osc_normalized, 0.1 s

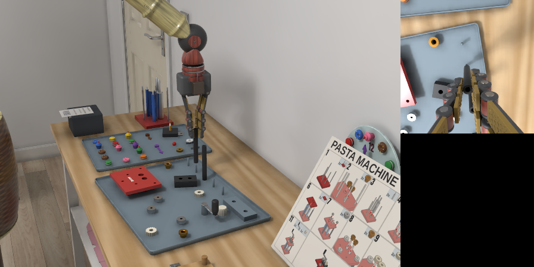R 664 -302 142, 1 0 -100, 96 -29 1, 12. Base. Camera -209 -1566 745, 54 76 -37, 81 -58 -1

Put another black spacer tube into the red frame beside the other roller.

[0.024, 0.066, 0.095, 0.002, 0.004, 0.004, 0.86, 0.000, 0.000, 0.000]
